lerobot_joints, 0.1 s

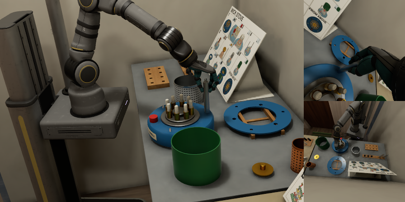R joints -42 15 -62 112 49 35 -55, 506 -70 151, -1 0 -100, 100 8 -1, 9, tips 10 28 104, 21 47 105, 7 52 105. Torso joints 487. Base. Camera 541 -1245 734, -17 87 -46, 99 13 -10
{"j1.pos": -41.7, "j2.pos": 14.9, "j3.pos": -62.5, "j4.pos": 111.8, "j5.pos": 48.5, "j6.pos": 34.7, "j7.pos": -55.1, "grip.pos": 11, "thumb_x.pos": 10.4, "thumb_y.pos": 27.8, "thumb_z.pos": 104.3, "index_x.pos": 20.5, "index_y.pos": 46.7, "index_z.pos": 104.9, "middle_x.pos": 6.6, "middle_y.pos": 52.3, "middle_z.pos": 104.9, "t1.pos": 486.8, "forward.pos": 0.0, "left.pos": 0.0, "turn_left.pos": 0.0}

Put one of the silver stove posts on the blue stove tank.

{"j1.pos": -65.9, "j2.pos": 31.2, "j3.pos": -85.0, "j4.pos": 113.2, "j5.pos": 38.8, "j6.pos": 31.5, "j7.pos": -8.2, "grip.pos": 0, "thumb_x.pos": 13.1, "thumb_y.pos": 45.0, "thumb_z.pos": 98.5, "index_x.pos": 18.7, "index_y.pos": 39.8, "index_z.pos": 102.2, "middle_x.pos": 5.1, "middle_y.pos": 40.3, "middle_z.pos": 99.4, "t1.pos": 486.5, "forward.pos": 0.2, "left.pos": -0.2, "turn_left.pos": 0.0}
